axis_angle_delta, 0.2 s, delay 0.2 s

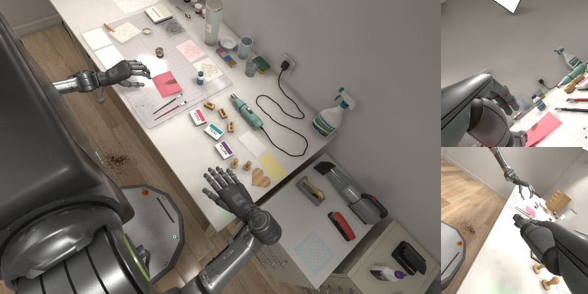R 384 -230 876, 1 14 -99, 11 98 14, 35, tips 66 124 88, 31 171 116, 5 182 121, -21 172 116, -48 146 102. L 445 438 844, 76 -17 -63, -60 21 -77, 40, tips 18 -27 148, 25 -85 149, 5 -85 149, -15 -85 145, -33 -87 130. Camera 172 -311 1752, 35 27 -90, 78 -61 12

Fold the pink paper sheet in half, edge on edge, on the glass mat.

right thumb: 0.0 0.0 0.0; middle: 0.0 0.0 0.0; little: 0.0 0.0 0.0
left position: -3.7 2.0 6.6; rotation: -0.09 -0.27 -0.96 4.7; gripper: 6.7; thumb: 0.0 1.5 0.0; index: 0.0 -1.5 0.0; middle: 0.0 -1.5 0.0; ring: 0.0 -1.6 0.0; little: 0.1 -1.4 0.0
